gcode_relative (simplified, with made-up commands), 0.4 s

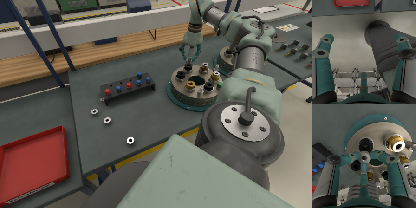R 348 -719 149, 0 1 -100, -100 5 0, 25, tips 0 -20 145, 18 12 146, -17 10 146. L 356 126 364, 0 0 -100, 0 -100 0, 142, tips 0 82 147, 71 -41 147, -71 -41 147. Base. Head -53 49. Camera 72 -66 583, 39 -53 -75, -80 -60 0

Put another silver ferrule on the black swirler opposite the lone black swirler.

T1 G91 G1 X-0.7 Y-3.6 Z-8.7 A-0.1 B0.2 C0.1 S9.9
